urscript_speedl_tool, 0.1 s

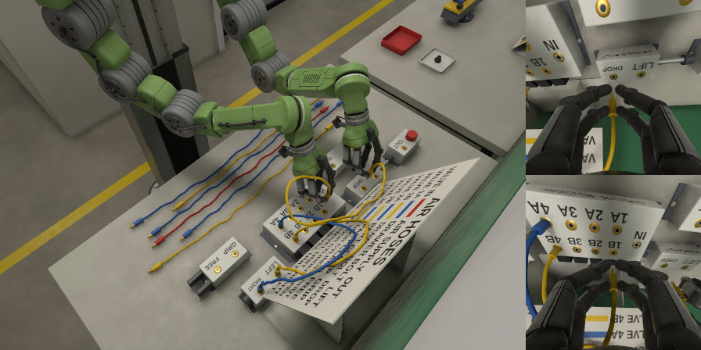R 141 808 489, 34 90 -26, 61 0 79, 4, tips 18 -10 146, 18 10 146, -18 12 147, -18 -12 147. L 268 809 568, 26 90 -35, 80 0 60, 4, tips 18 10 147, 18 -10 147, -18 -12 147, -18 12 147. Base. Camera 939, -1 83 56, 100 1 0

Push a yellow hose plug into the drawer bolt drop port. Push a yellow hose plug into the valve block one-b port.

speedl(in_tool([0.004, 0.001, 0.011, 0.00, 0.00, 0.00]), a=5) # right
rq_move(247) # right
set_thumb([0.000, 0.000, 0.000]) # right
set_index([0.000, 0.000, 0.000]) # right
set_middle([0.000, 0.000, 0.000]) # right
set_ring([0.000, 0.000, -0.010]) # right
speedl(in_tool([0.015, -0.002, 0.002, 0.00, 0.00, 0.00]), a=5) # left
rq_move(248) # left
set_thumb([0.000, 0.000, 0.000]) # left
set_index([0.000, 0.000, 0.000]) # left
set_middle([0.000, 0.000, 0.000]) # left
set_ring([0.000, -0.011, -0.001]) # left
set_base([0.000, 0.000, 0.00])
